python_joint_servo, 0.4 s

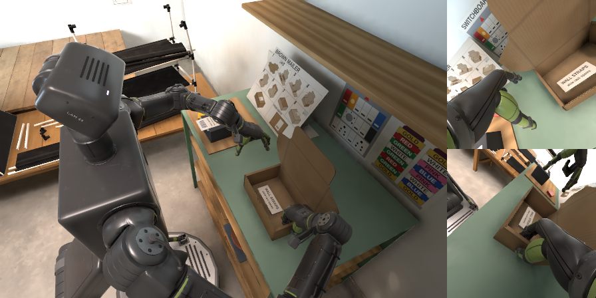R joints 48 45 -46 89 92 -80 -60, 470 -196 828, 1 0 -100, -1 100 0, 5, tips 16 38 124, 23 59 125, 6 58 124, -10 43 55, -22 42 51. L joints 63 36 -63 120 41 -92 61, 474 97 921, 2 -1 -100, -99 14 -2, 96, tips 15 12 123, 24 -106 124, 6 -107 125, -10 -40 66, -22 -39 60. Torso joints 376. Base. Camera 131 -437 1611, 26 62 -74, 92 -40 -1
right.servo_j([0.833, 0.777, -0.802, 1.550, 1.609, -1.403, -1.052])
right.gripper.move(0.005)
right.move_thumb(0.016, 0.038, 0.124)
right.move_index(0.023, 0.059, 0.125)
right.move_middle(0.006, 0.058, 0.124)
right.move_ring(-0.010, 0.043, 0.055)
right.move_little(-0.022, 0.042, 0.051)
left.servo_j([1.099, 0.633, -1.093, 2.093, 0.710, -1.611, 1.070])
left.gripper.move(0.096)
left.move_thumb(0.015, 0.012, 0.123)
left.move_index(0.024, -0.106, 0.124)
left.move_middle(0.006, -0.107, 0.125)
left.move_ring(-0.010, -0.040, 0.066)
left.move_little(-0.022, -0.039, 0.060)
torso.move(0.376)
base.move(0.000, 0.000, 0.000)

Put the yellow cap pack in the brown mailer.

right.servo_j([0.827, 0.774, -0.807, 1.545, 1.606, -1.400, -1.052])
right.gripper.move(0.000)
right.move_thumb(0.016, 0.047, 0.121)
right.move_index(0.023, 0.057, 0.124)
right.move_middle(0.006, 0.055, 0.123)
right.move_little(-0.022, 0.041, 0.051)
left.servo_j([1.008, 0.975, -0.970, 2.152, 0.890, -1.388, 0.825])
left.move_little(-0.021, -0.039, 0.060)
